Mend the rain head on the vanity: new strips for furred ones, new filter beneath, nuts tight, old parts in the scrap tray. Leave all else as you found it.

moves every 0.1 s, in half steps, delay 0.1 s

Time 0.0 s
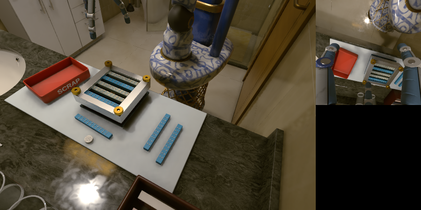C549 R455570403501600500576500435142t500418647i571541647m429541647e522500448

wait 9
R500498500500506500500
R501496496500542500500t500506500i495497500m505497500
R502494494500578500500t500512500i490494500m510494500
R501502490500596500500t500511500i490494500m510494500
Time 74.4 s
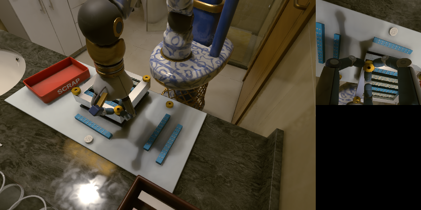C549 R474599333500600500414500550022t500482632i517510632m483508633e504515405

R500498500500384500500
R498498499500384500500i496496498e476502510
R498498499499384502500
R500498500499384502500m507499496
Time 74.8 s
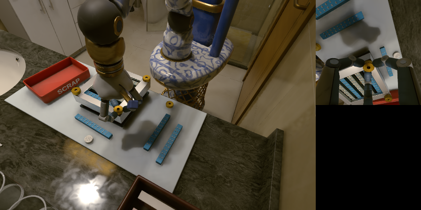C549 R474599333500600500402500478022t500481632i517510632m483508633e501515406

R500498500502384501500t500503498
R500500500502384501500i495498497
R500500500500384500500
R500498500500384500500
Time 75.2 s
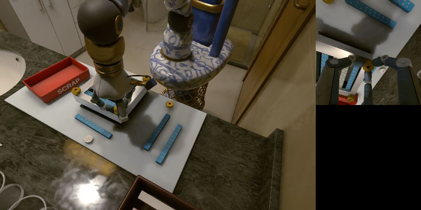C549 R474599333500600500452500412022t500481632i517509632m484509632e497516408

R500498500502384501500e472508508
R500498500501384502500
R500500500499384502500
R502500501500384500500
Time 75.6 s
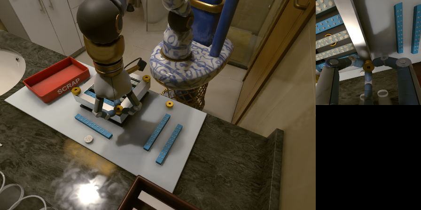C549 R474599333499600500545500411022t500481632i517509632m485509632e491517410

R500500500502384501500m505497498
R500500500502386501500
R500500500499386502500
R499498502499384502500
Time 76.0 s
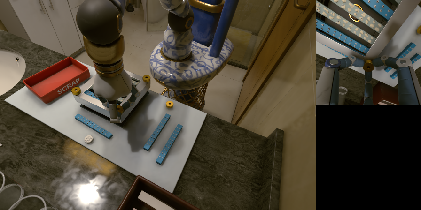C549 R474599332500600500594500465022t500481632i517509632m484509633e487519411

R499500502500384500500
R499500502500384500500e467518507
R499498502499384502500
R499494502499392502500
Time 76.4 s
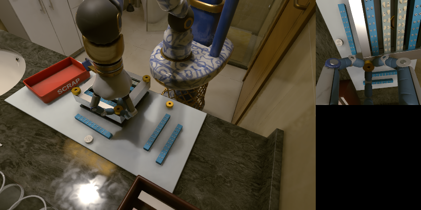C549 R474599333500600500588500547022t500481632i517509632m484509633e481522413

R499492502500432500500
R500492500500474500500
hold
hold
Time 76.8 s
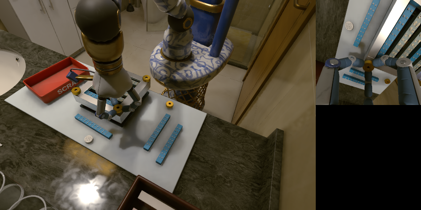C549 R474598333500600500552500585022t500481632i517509632m484509633e478524414

Rt500501500i496499498m503498498
hold
R502496501500504500500
R511482503500524500500
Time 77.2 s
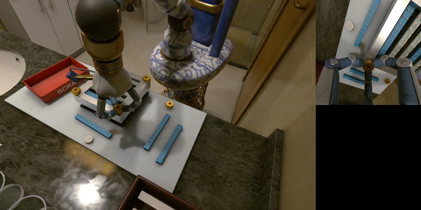C549 R474597333500600499553500585022t500481632i517509632m484509633e478523414

R527470506500548500500
R552482509500576500500
R570504511501596498500t500502499i495499497m505498497
R579518514501604498500t500503499i495498497m505497497
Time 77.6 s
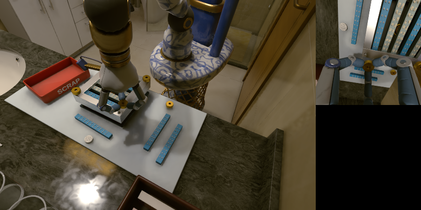C549 R480594334499600499578501563022t500481632i517509632m484509633e484519415

R579524515501608498500
R577528515501608498500i495498497
R578532513501608498500t500503498
R577532515501608498500
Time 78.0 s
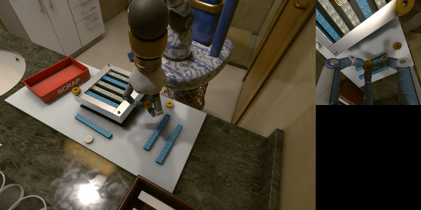C549 R496599337500600500600500490022t500481633i517509632m484508633e495513415

R575532514501608498500
R575532514501608498500
R576534512501608498500
R567534512500602500500
